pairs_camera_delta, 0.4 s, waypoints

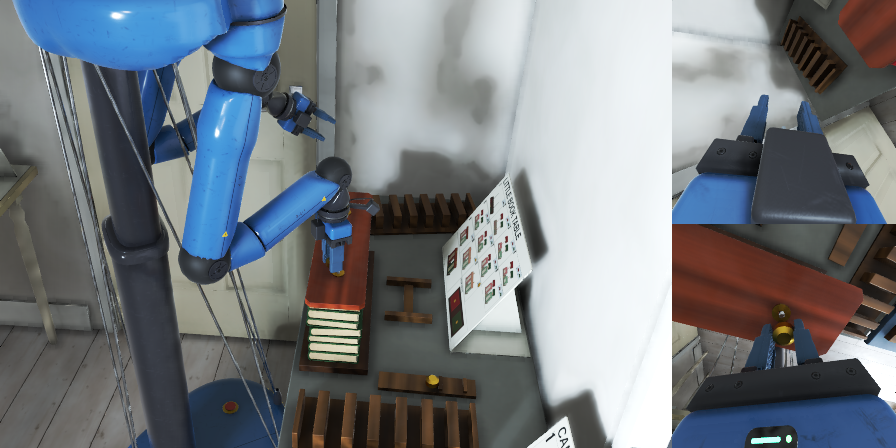R -8 84 1570, -1 83 56, 40 52 -76, 29. L -30 -254 1855, 73 29 62, -54 81 25, 43. Base. Camera 1209, 2 -82 -57

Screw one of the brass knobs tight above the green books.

R: position x=+7 y=+1 z=+6 rotation rx=+0.6 ry=-0.1 rz=+0.1 grip=-8 | L: position x=+0 y=+0 z=+0 | base forward=+0 left=+0 turn_left=+0.0
